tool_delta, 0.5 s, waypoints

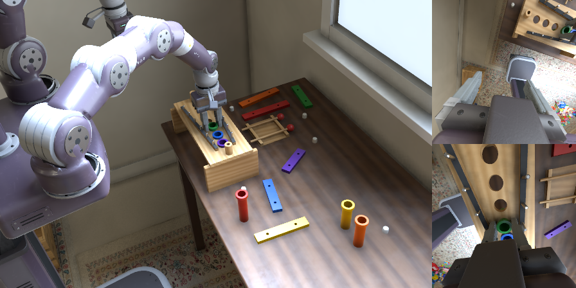R -101 887 1126, 0 100 0, 93 0 38, 33. L -344 679 1246, 0 100 0, 49 0 -87, 94. Base. Camera 1743, -7 65 76, 100 10 0

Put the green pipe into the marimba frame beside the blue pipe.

R500499506500500500490 L500500500500500500500
